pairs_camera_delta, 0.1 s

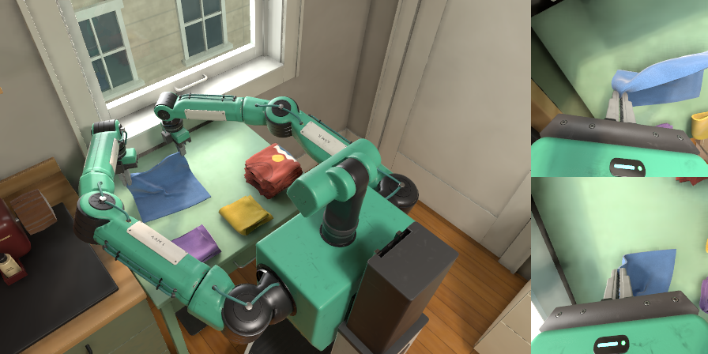R -297 -92 1488, 6 63 77, 65 56 -51, 3. L -461 15 1394, 5 71 70, 98 -15 9, 4. Base. Camera 1912, 1 -67 -74

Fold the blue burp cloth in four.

R: position x=+3 y=+5 z=-3 rotation rx=+1.1 ry=-0.3 rz=+1.0 grip=+2 | L: position x=+2 y=+3 z=-2 rotation rx=+0.0 ry=+0.7 rz=+0.7 grip=+2
